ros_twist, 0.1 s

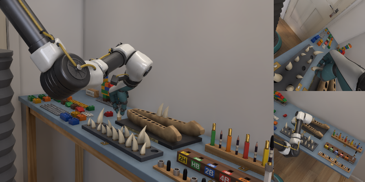R 452 -318 889, 21 -1 -98, 28 96 5, 1, tips 15 35 124, 16 57 125, 7 44 68, -9 40 60, -20 39 54. Base. Camera -510 -860 1195, 88 43 -20, 45 -89 4

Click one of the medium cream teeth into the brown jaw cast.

twist: {linear: {x: 0.087, y: -0.009, z: 0.029}, angular: {x: 0.00, y: 0.02, z: -1.52}}
gripper: {position: 0.000}
thumb: {thumb_x: 0.000, thumb_y: 0.000, thumb_z: 0.000}
index: {index_x: 0.000, index_y: 0.000, index_z: 0.000}
middle: {middle_x: 0.001, middle_y: 0.001, middle_z: -0.014}
ring: {ring_x: 0.000, ring_y: 0.004, ring_z: -0.013}
little: {little_x: 0.000, little_y: 0.000, little_z: 0.000}
cmd_vel: {linear: {x: 0.000, y: 0.000}, angular: {z: 0.00}}
